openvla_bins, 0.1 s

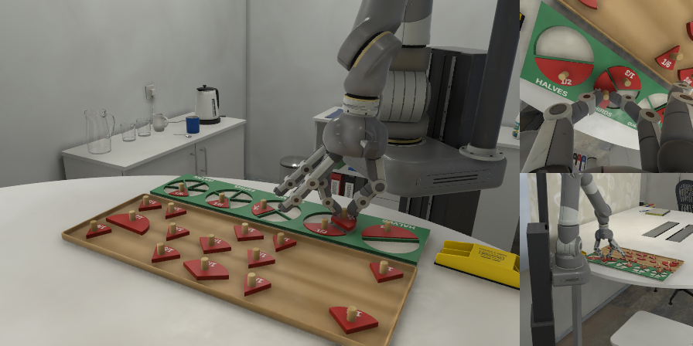R 159 59 815, -8 93 35, -100 -7 -4, 9, tips 0 -18 176, 30 114 166, 0 14 178, -30 120 161. Base. Camera 393, 1 -94 -35

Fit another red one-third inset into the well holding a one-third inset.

128 128 128 128 129 126 9 128 128 128 128 128 128 128 128 128 128 128 128 128 128 128
